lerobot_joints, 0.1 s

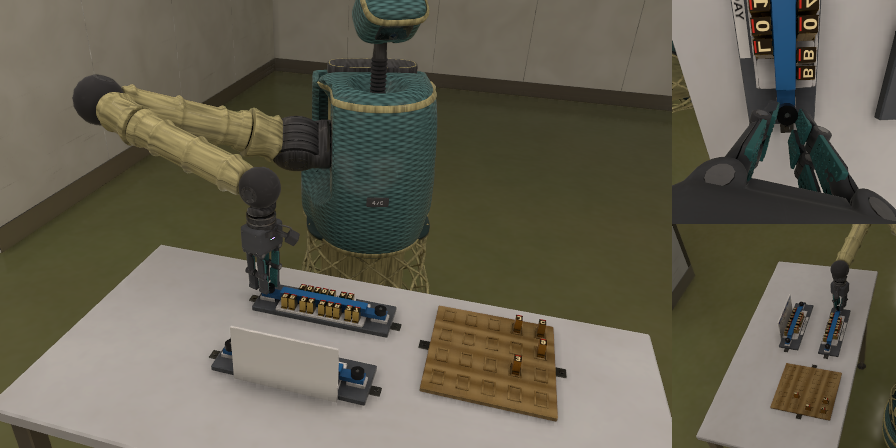R joints 141 64 43 135 105 76 8, 512 -286 936, 1 1 -100, 80 -60 0, 25. Torso joints 543. Base. Camera 1622 -180 1703, -87 4 -49, 3 100 2
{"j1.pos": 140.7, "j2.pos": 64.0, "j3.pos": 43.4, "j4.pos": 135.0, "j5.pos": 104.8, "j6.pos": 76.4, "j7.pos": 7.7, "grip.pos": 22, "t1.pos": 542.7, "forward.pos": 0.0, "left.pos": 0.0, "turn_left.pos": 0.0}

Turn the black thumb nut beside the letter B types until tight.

{"j1.pos": 141.9, "j2.pos": 63.4, "j3.pos": 42.0, "j4.pos": 135.6, "j5.pos": 104.9, "j6.pos": 75.1, "j7.pos": 33.7, "grip.pos": 17, "t1.pos": 543.6, "forward.pos": 0.0, "left.pos": 0.0, "turn_left.pos": 0.0}
